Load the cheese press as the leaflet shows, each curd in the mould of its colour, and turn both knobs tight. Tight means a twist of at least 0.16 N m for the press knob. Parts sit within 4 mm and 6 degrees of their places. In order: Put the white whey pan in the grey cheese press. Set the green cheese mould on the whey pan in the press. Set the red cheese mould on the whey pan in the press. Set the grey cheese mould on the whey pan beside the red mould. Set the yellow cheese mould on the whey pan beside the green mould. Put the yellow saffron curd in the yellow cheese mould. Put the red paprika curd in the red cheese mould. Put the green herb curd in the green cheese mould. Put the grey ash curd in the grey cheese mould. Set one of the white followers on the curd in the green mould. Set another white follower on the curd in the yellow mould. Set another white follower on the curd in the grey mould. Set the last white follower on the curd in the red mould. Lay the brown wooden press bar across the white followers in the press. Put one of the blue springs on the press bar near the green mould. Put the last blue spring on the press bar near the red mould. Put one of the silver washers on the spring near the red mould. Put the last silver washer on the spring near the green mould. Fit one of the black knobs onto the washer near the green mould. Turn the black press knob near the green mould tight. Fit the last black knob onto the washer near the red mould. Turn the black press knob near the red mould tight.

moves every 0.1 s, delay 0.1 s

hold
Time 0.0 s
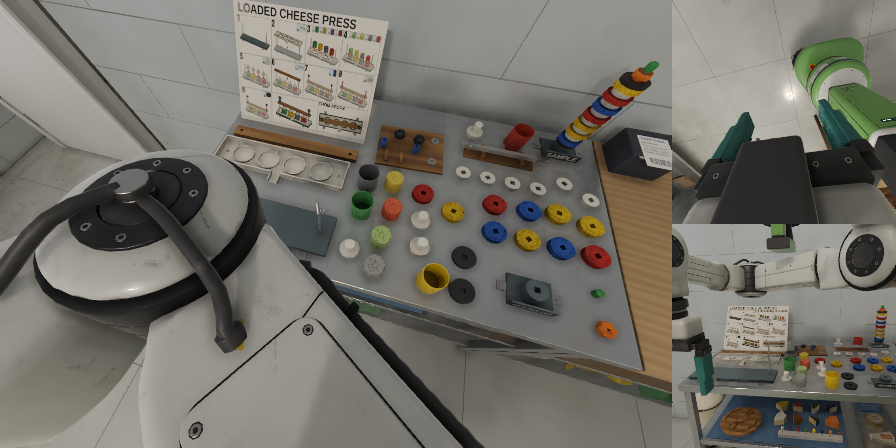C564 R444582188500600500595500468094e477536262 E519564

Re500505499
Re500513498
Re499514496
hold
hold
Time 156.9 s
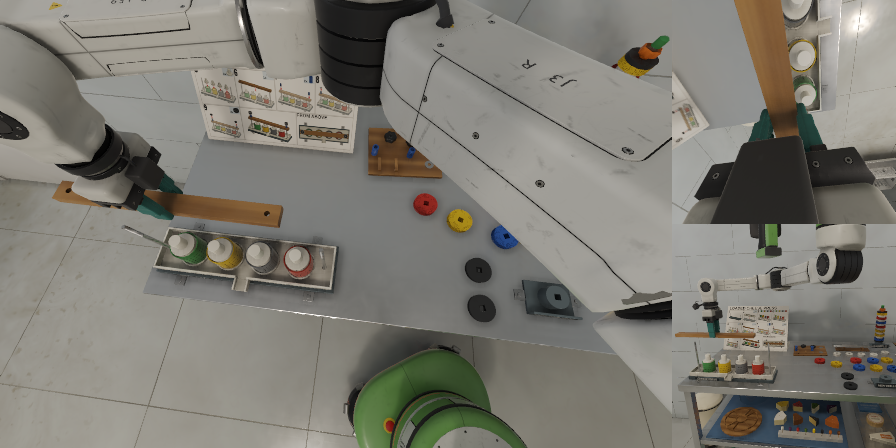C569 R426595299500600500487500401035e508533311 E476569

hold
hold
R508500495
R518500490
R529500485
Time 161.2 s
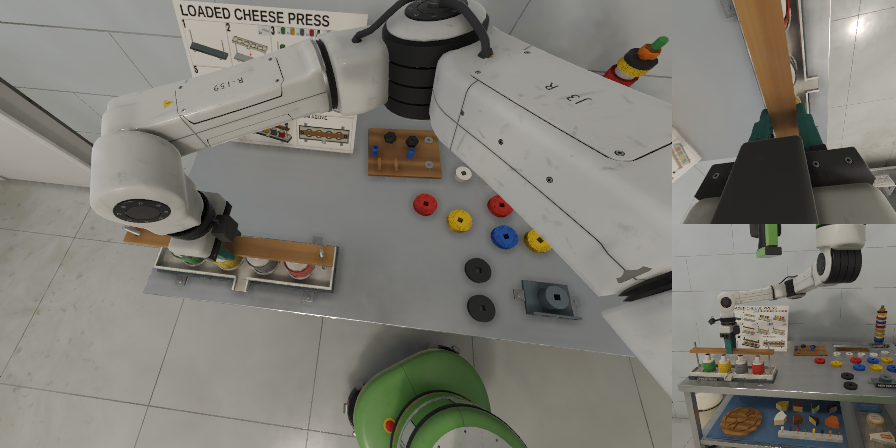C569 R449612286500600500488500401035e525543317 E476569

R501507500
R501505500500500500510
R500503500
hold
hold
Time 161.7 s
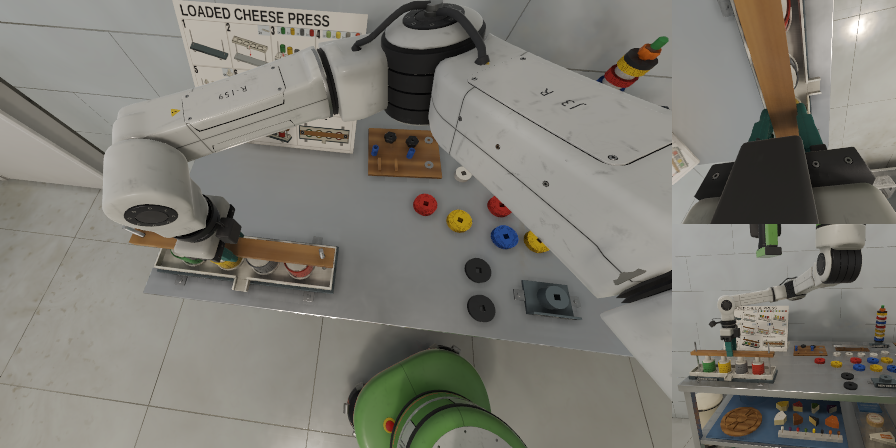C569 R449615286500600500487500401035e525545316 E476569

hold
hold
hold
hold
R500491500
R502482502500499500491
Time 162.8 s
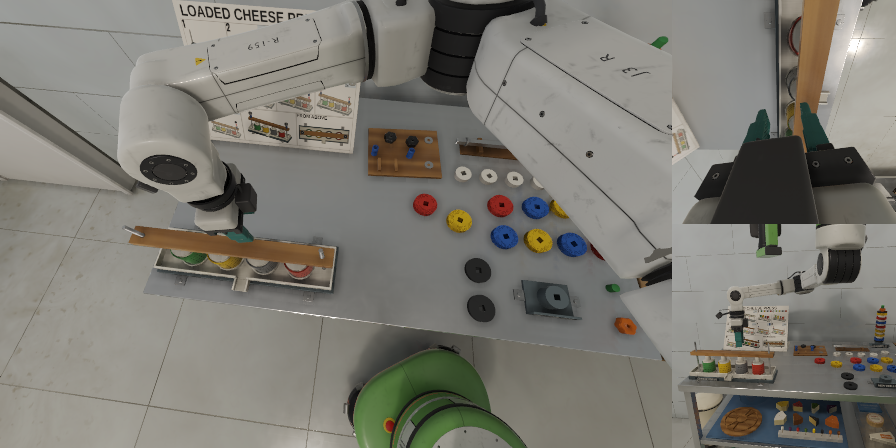C569 R460606296499600500512500401045e536538321 E476569

R541498540500475499500
R542499540500474500500
R542500540500474500500
R542500540500473500500
R542500541500473499500
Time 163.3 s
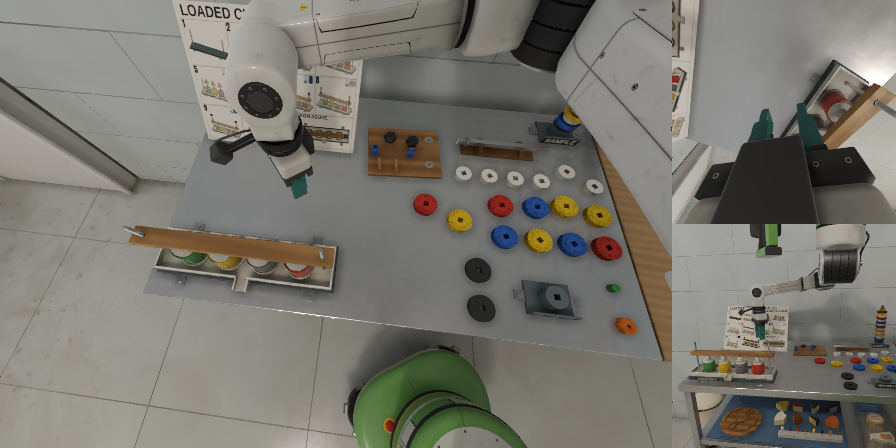C569 R482605317499600500555500417036e561534324 E476569

R543500541500473499500
R542499541500474500500
R542499540500474500500
R542500540500473500500e532498491
R541502540500473500500e528499491
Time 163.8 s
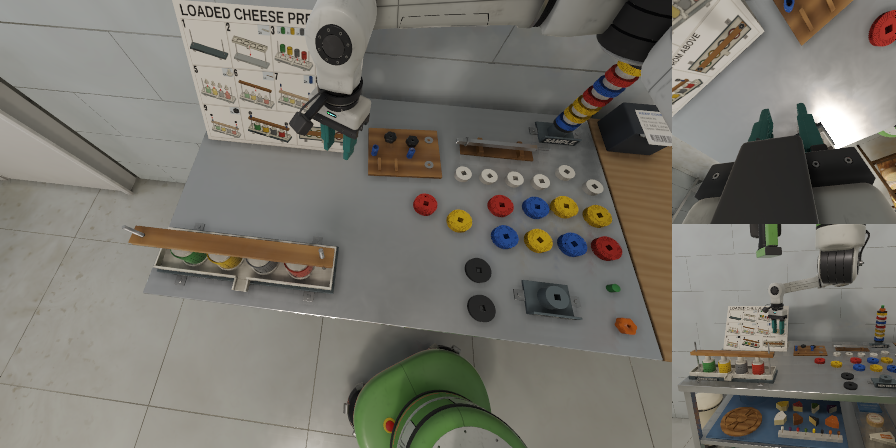C569 R504605338500600500587500451036e582530321 E476569

R541506540500474500500e524502491
R538514537501474500500
R534523533501475500500
R526533525501476500500
R518539517500478499500
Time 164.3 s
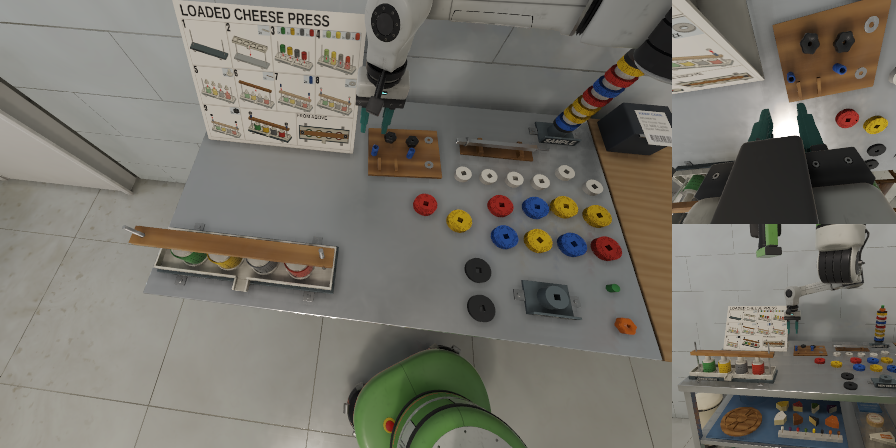C569 R524612357499600500600501495036e593533316 E476569

R510536509500485499500
R504526504501493500500
R501514501
hold
R499500499500500500500
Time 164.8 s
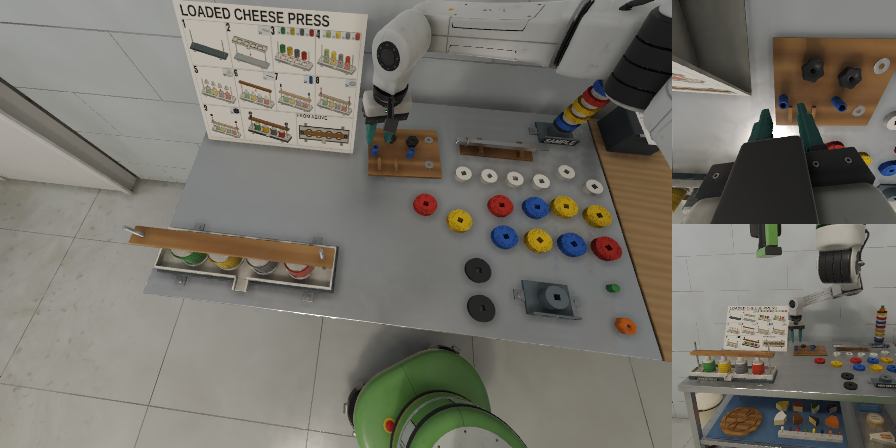C569 R528626360500600500599500513036e592541315 E476569

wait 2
R500499500
R500501500
R500509500
R500517500
R500522500
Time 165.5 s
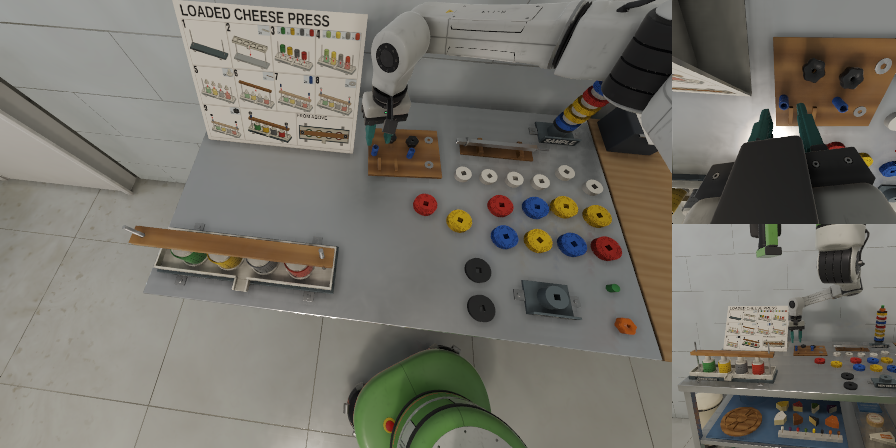C569 R527629360500600500599500513036e591543315 E476569

R500521500500500500474
R500514500
R500506501
hold
hold
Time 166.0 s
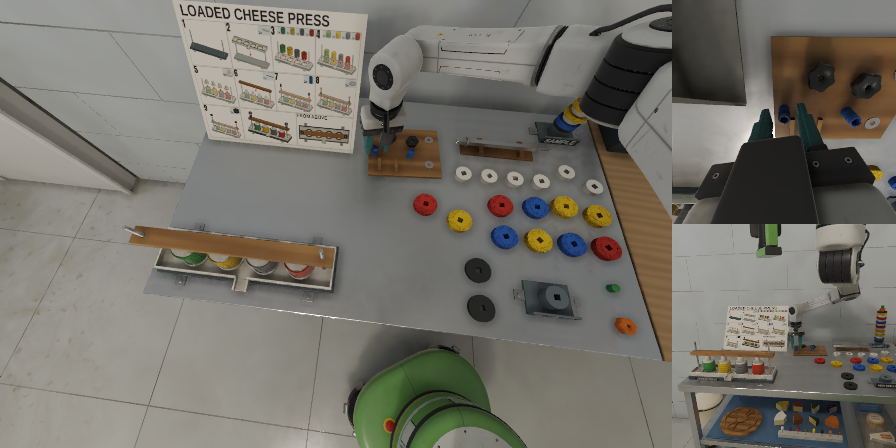C569 R527636360500600500599500513034e589546315 E476569

hold
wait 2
R500500500500500500495
R500500499500500500504
hold
hold
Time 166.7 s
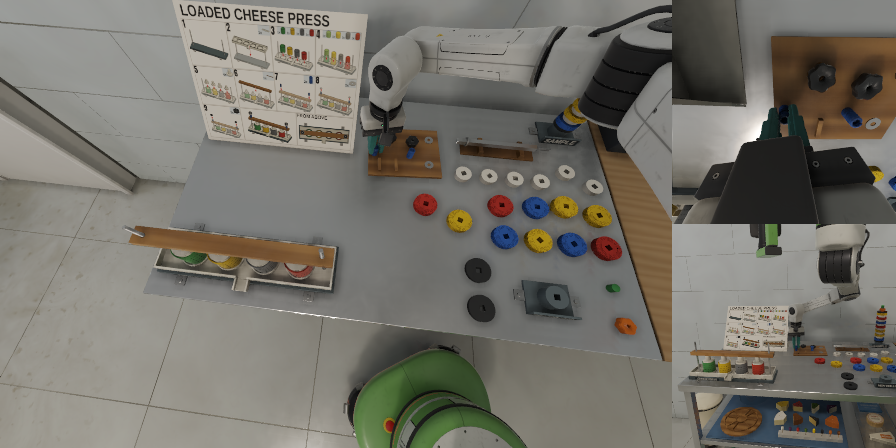C569 R527636360500600500599500513015e589546315 E476569

hold
R500492500
R499483499
R493476496
R484476491
R470477484
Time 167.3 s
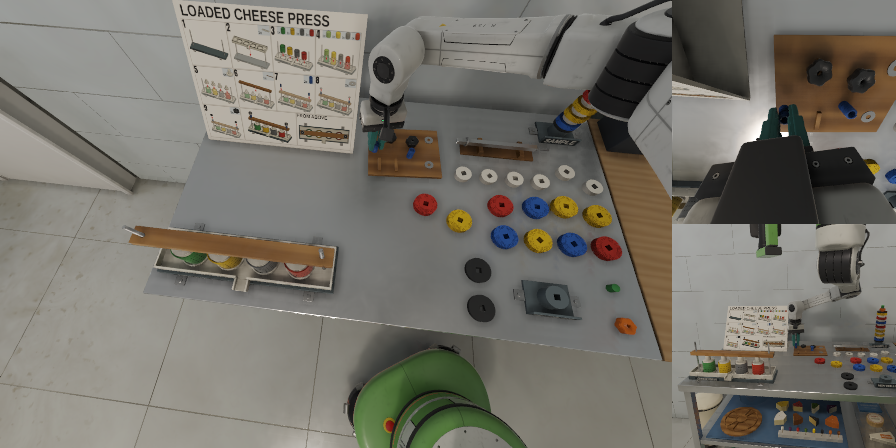C569 R526631360500600500599500513015e590543315 E476569

R460477478e483492508
R455479474
R455481474
R454483474
R454483474
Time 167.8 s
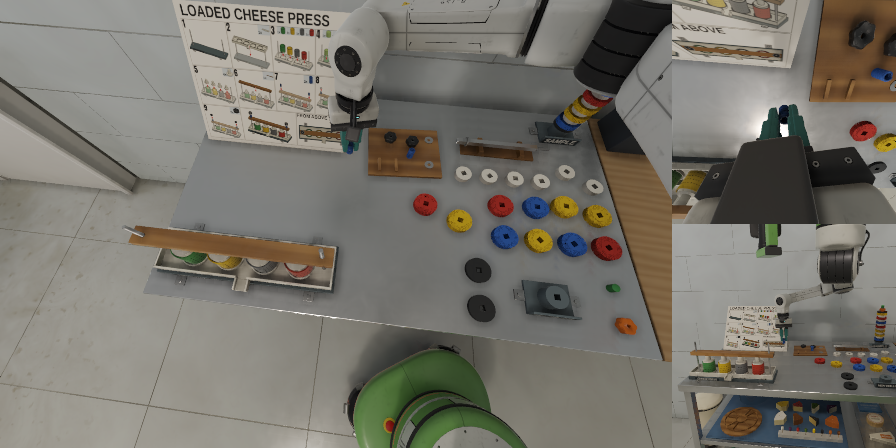C569 R507619349500600500599500513015e581538320 E476569

R454483474
R454483474
R453483473
R453483473
R454483474
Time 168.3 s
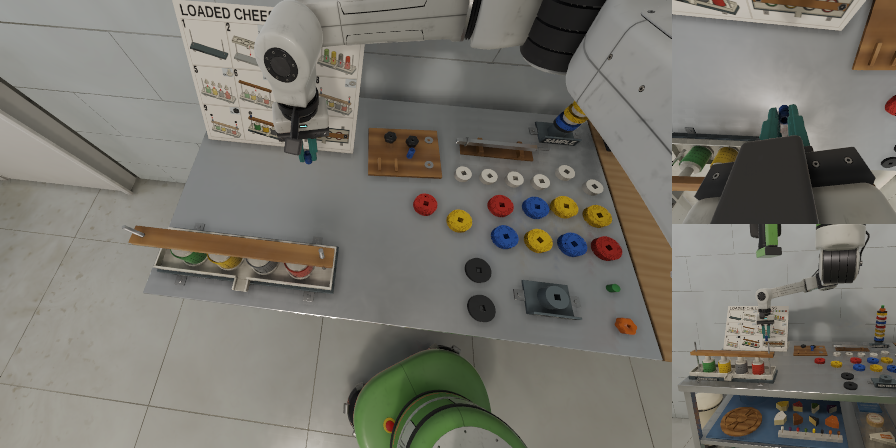C569 R482611335500600500599500513015e562534324 E476569

R455483474
R454483474e458495497
R454484474e455498494
R454483474
R454483474
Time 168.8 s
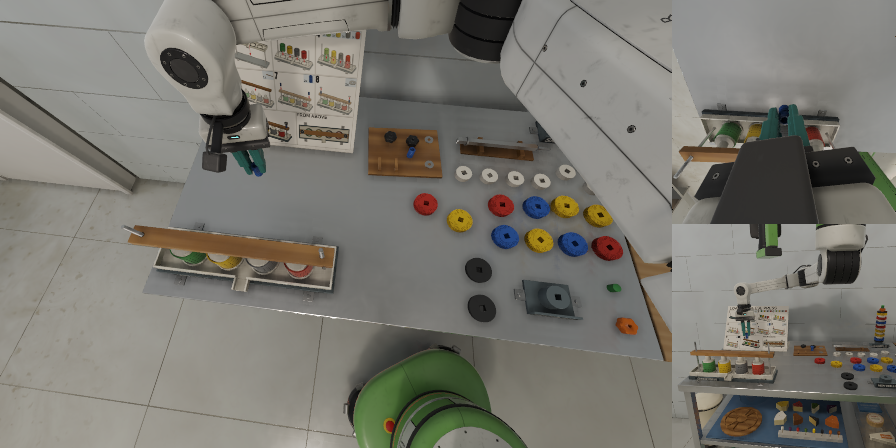C569 R458602322500600500599500513015e540531323 E476569

R454483474
R454483474
R454483474
R454483474
R454484474
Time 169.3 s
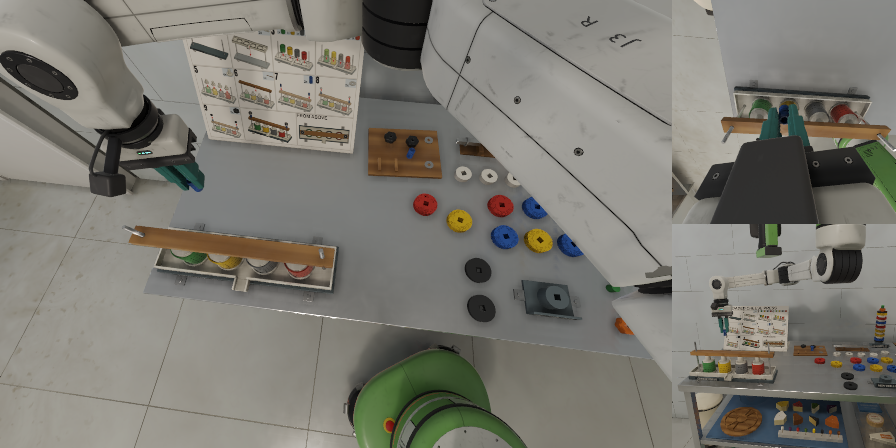C569 R434593309500600500599500513015e516527316 E476569

R454485474
R455488475
R458492476
R469500482
R481506489
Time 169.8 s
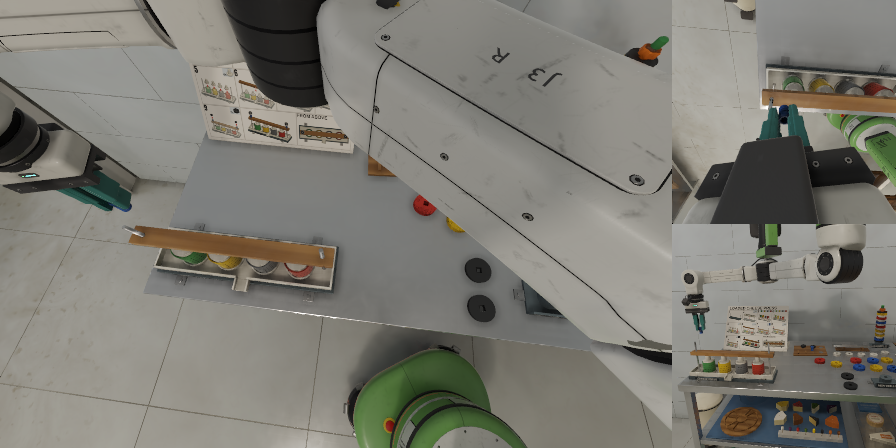C569 R410587296500600500599500513015e492524300 E476569

R492506496
hold
hold
hold
R501505498
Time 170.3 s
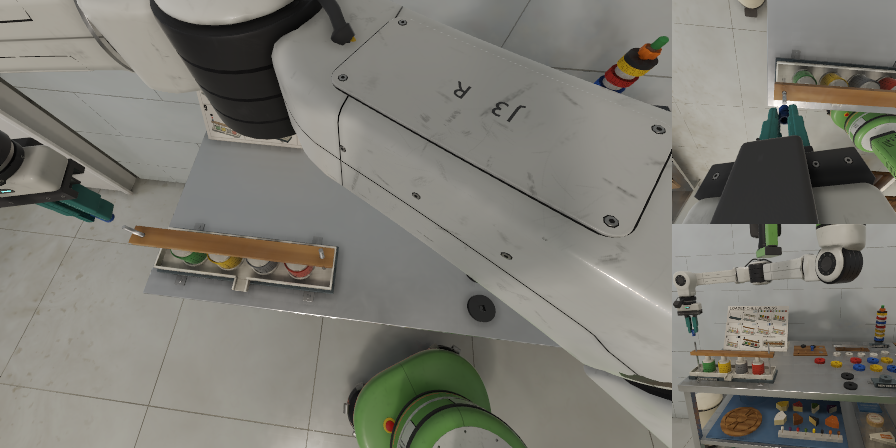C569 R405589293500600500599500513015e487525295 E476569

R501510496
R501513496
R500512497
R500511499
R500508500
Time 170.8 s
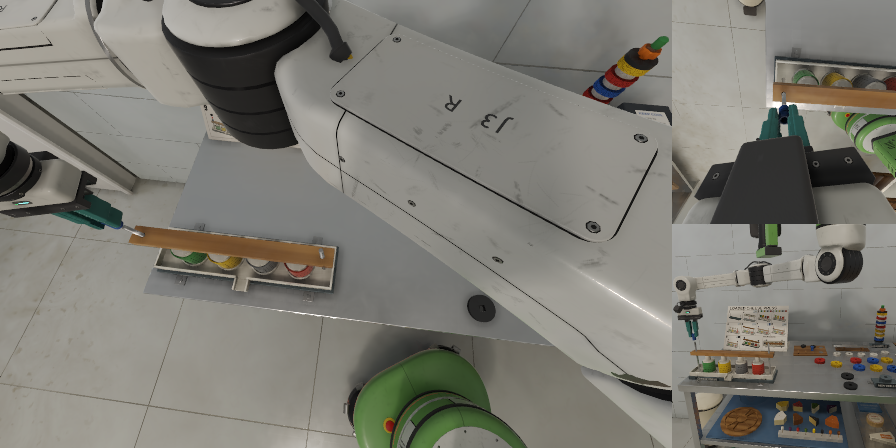C569 R405594291500600500599500513015e487527295 E476569

R500506500
R500505500
R500504500
hold
hold
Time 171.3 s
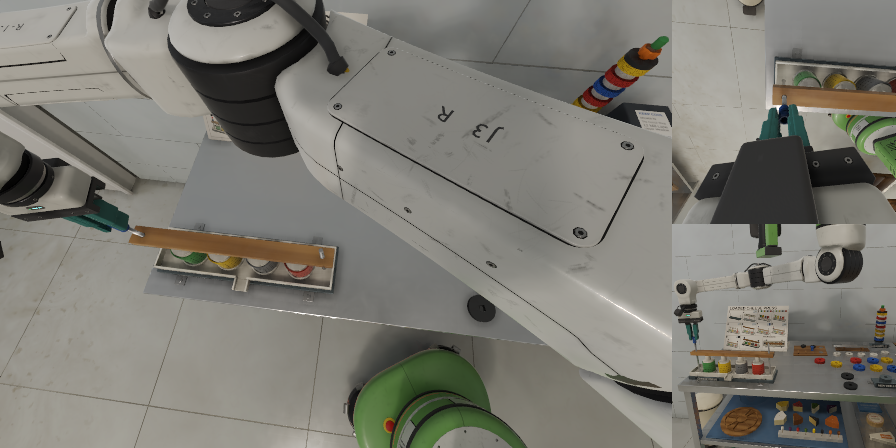C569 R405597291500600500599500513015e487529294 E476569

hold
R501505500
R501512500
R500519500
R500521500
R500517500
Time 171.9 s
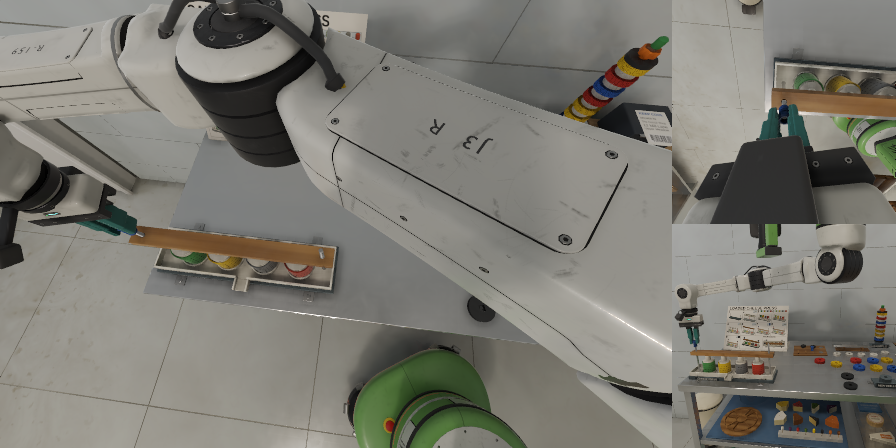C569 R405603291500600500599500513015e487532294 E476569

R500510500500500500510
R500504499
hold
hold
hold
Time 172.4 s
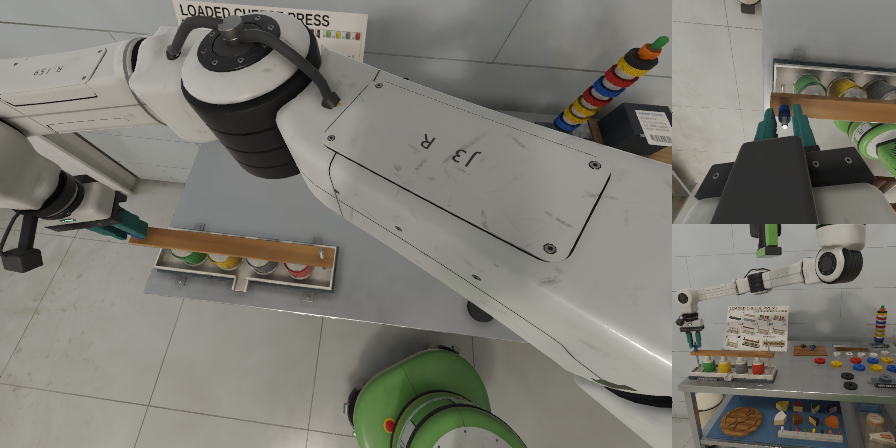C569 R405607291500600500599500513025e487534293 E476569

hold
R500491500
R501481501
R507474503
R516473507500501500511
R530478514500503500500
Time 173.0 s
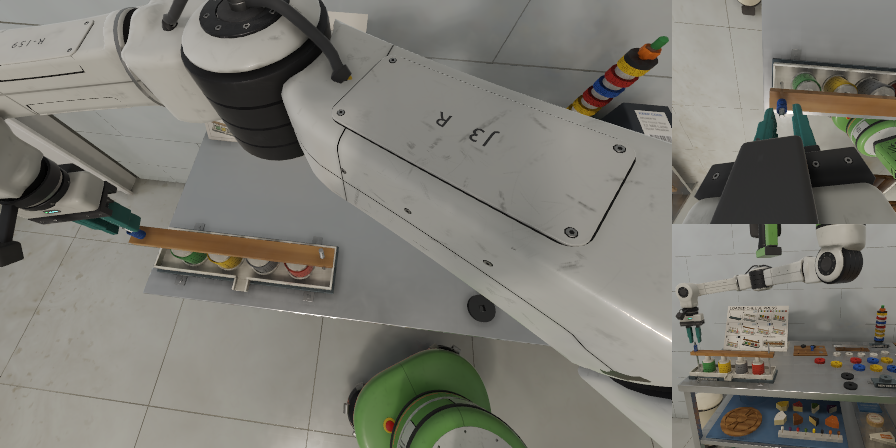C569 R407599292500600500599500513025e488531295 E476569

R543486520500504500500
R551493524500505500500
R553497524500505500500
R553499523500505499500e552502529
R552500524499505499500e550504524
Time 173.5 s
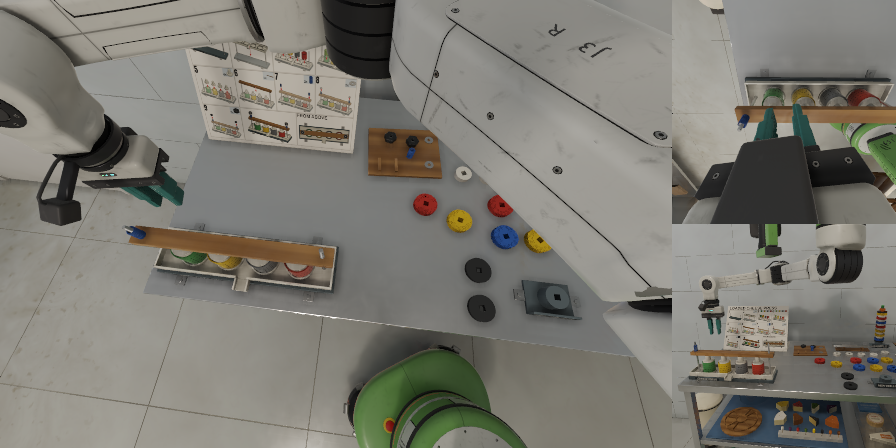C569 R433594304499600501600501505028e515527315 E476569

R552500524499505499500e552500521
R552500524500505500500e553498518
R552500523500505500500
R552500524500505499500
R552500524500505499500
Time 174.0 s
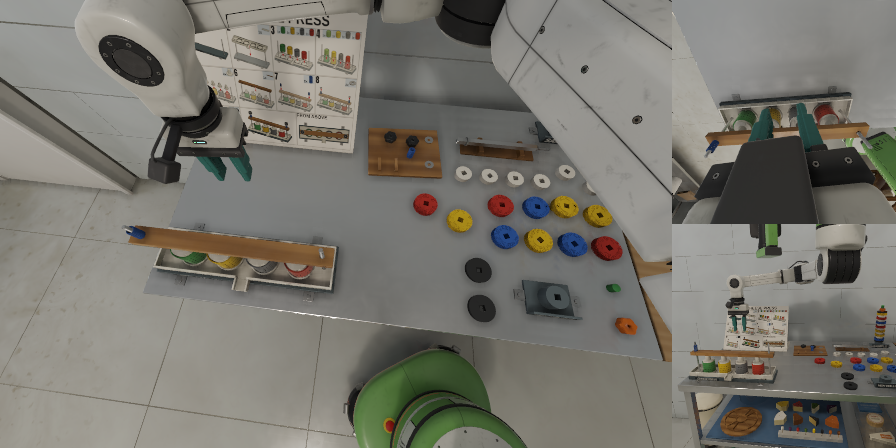C569 R457593315499600500600501496036e537526323 E476569

R552500524500504499500
R552500524499504500500
R552500524499505500500
R552499524500505500500
R551499523500505499500
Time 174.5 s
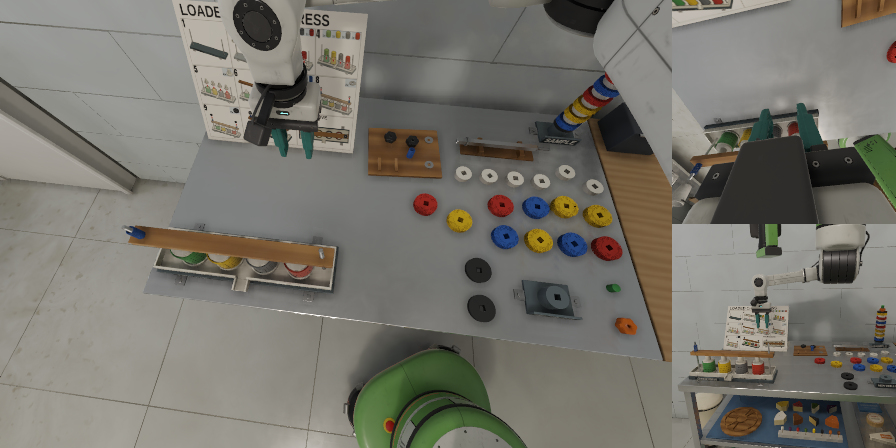C569 R485594327499600500599501488036e564525324 E476569

R551500523500505499500e547502490
R552500524500505500500e544501488
R552500524500505500500e544499486
R552499523500505500500
R551500523500504499500
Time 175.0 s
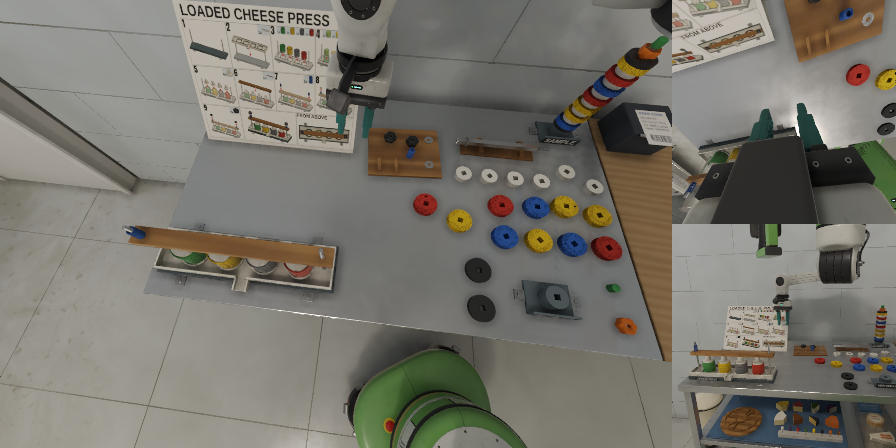C569 R512594340499600500598501479036e589525319 E476569

R551500524500504499500
R551503524500505500500
R551508523500505500500
R546517520500505500500
R539527518500505500500
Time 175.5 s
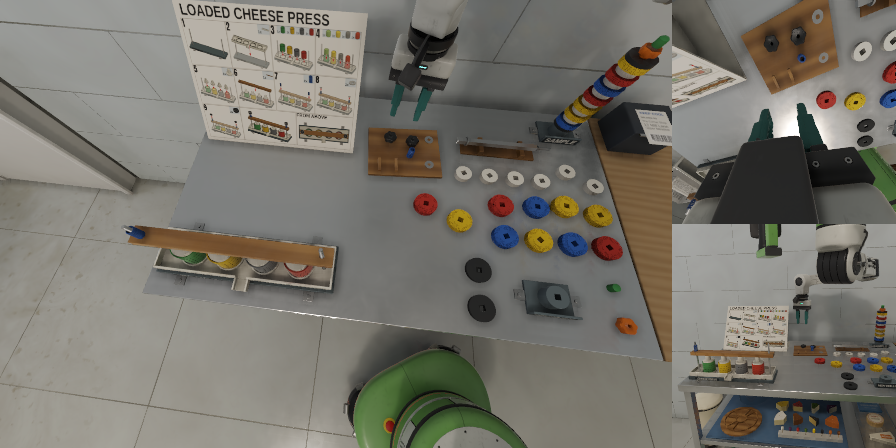C569 R538596352500600500596500471036e607524309 E476569

R530537514500504500500
R522542510500504499500
R514545506500504499500
R508544504501504500500e497529496
R504537502
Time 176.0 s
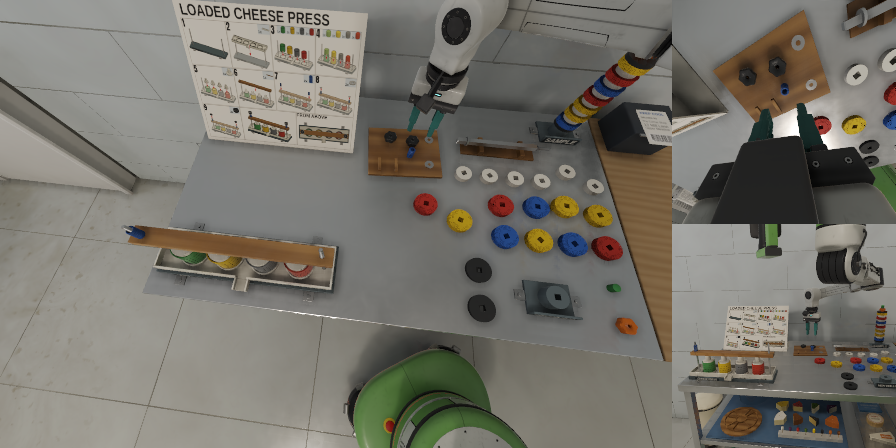C569 R551616357500600499593500464036e611534305 E476569

R502526501
R500513500
hold
hold
hold
hold
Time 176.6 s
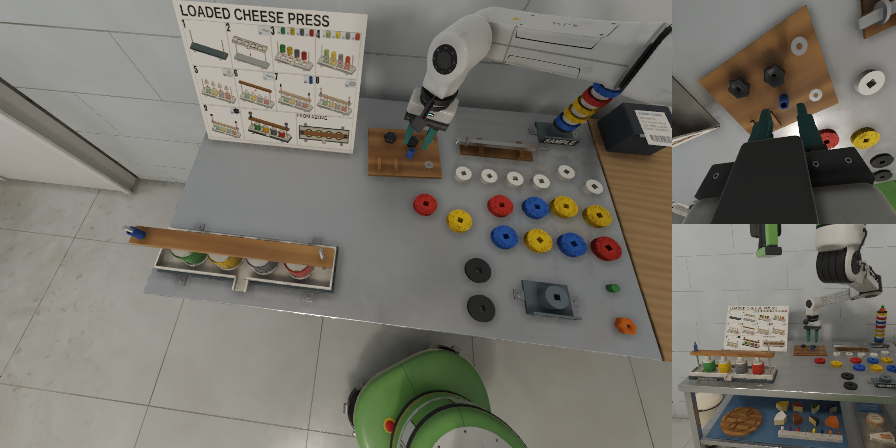C569 R552626358500600500593500463036e610542304 E476569

R500509500
R500518500
R500523500
R500521500500500500475
R500514500
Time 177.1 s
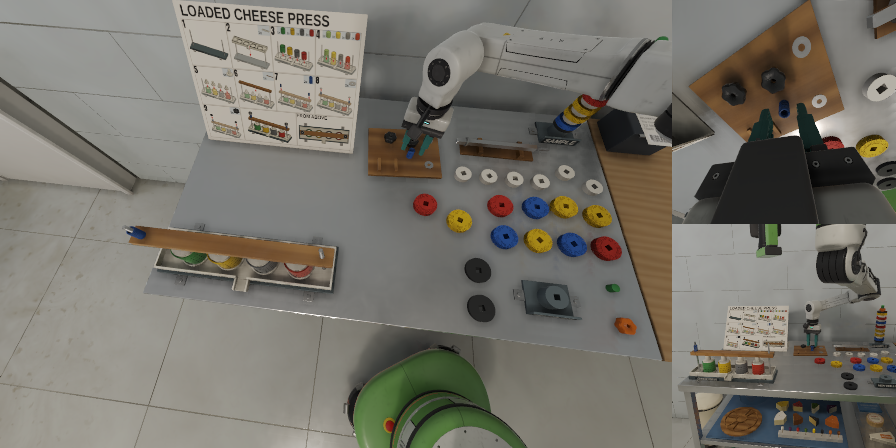C569 R552633358500600500593500462036e608546304 E476569

R500507500
hold
hold
hold
hold
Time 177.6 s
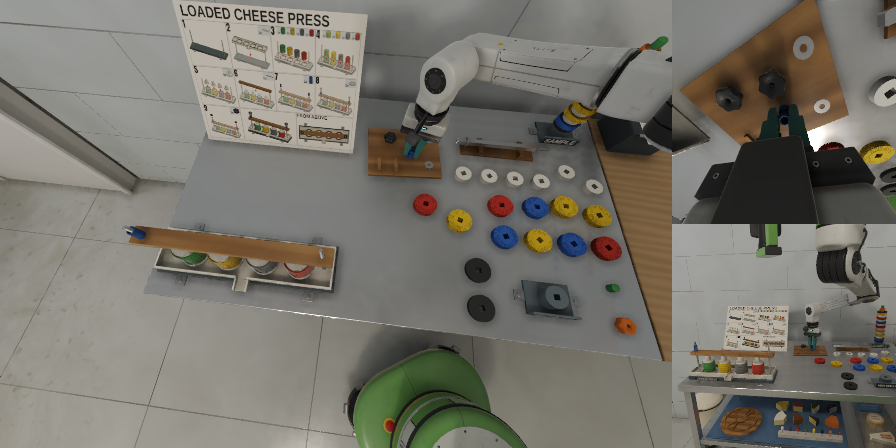C569 R552636358500600500593500462016e607548304 E476569

R500499500500500500494
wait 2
R500491500
R499482498
R494475492
R487473483
R479471472
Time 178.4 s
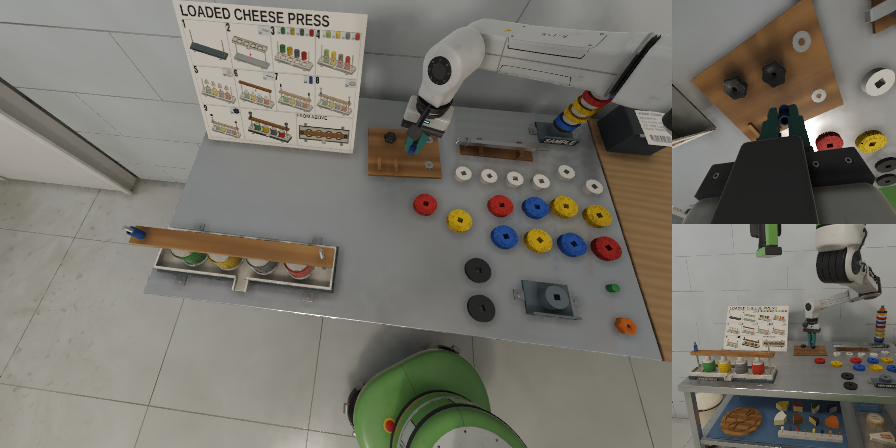C569 R550629356500600500593500463016e609544304 E476569

R473472463
R470473458e501489502
R469474458e497492504
R468475458
R468476457
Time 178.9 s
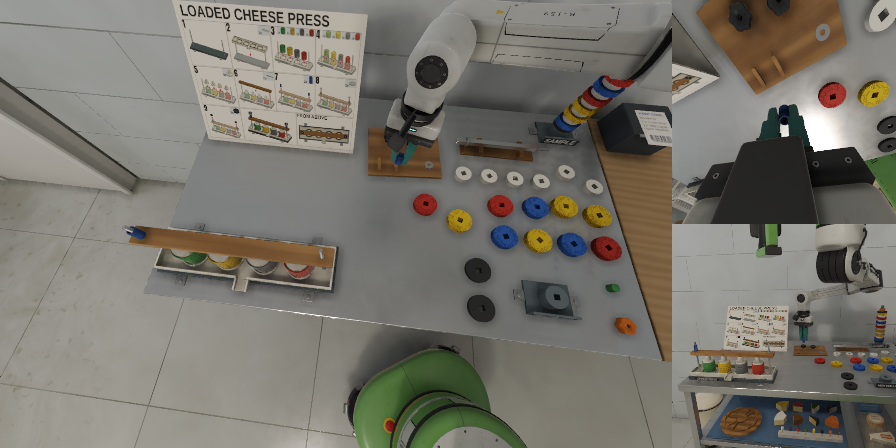C569 R536615336500600501593500462016e610537305 E476569

R468476457
R469476458
R469476458
R469476458
R468476457e468496517
